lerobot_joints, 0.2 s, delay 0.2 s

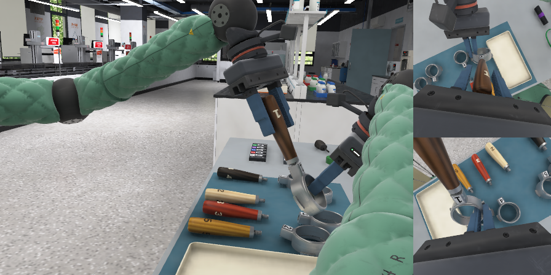R joints 77 20 -57 63 -78 103 101, 937 -39 996, -32 50 -81, 83 56 1, 7. L joints 83 29 -64 94 -97 85 167, 873 5 1103, 25 -41 -88, -95 -29 -13, 46. Torso joints 590. Camera 492 -493 1218, 43 88 -22, 90 -43 3
{"right_j1.pos": 76.6, "right_j2.pos": 19.6, "right_j3.pos": -57.4, "right_j4.pos": 62.9, "right_j5.pos": -78.2, "right_j6.pos": 102.5, "right_j7.pos": 101.2, "right_grip.pos": 6, "left_j1.pos": 83.5, "left_j2.pos": 29.2, "left_j3.pos": -63.5, "left_j4.pos": 93.5, "left_j5.pos": -96.7, "left_j6.pos": 84.5, "left_j7.pos": 166.7, "left_grip.pos": 42, "t1.pos": 589.6}

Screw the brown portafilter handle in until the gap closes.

{"right_j1.pos": 76.6, "right_j2.pos": 19.6, "right_j3.pos": -57.4, "right_j4.pos": 62.8, "right_j5.pos": -78.0, "right_j6.pos": 102.7, "right_j7.pos": 101.3, "right_grip.pos": 0, "left_j1.pos": 83.7, "left_j2.pos": 29.6, "left_j3.pos": -64.2, "left_j4.pos": 93.8, "left_j5.pos": -96.3, "left_j6.pos": 83.4, "left_j7.pos": 141.1, "left_grip.pos": 17, "t1.pos": 589.7}
